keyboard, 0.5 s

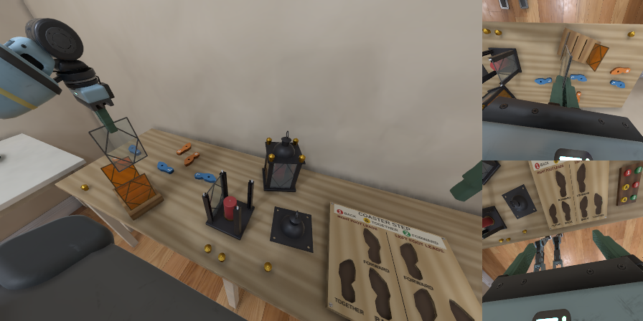R 381 188 128, 0 100 0, 92 0 -39, 110. L -383 235 426, 1 100 3, -81 -1 59, 3. Base. Head 23 40. Camera 593, 0 65 76, 100 0 0

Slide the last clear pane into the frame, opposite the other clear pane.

L> d133 f4 s36 i2 q4 l1 x3
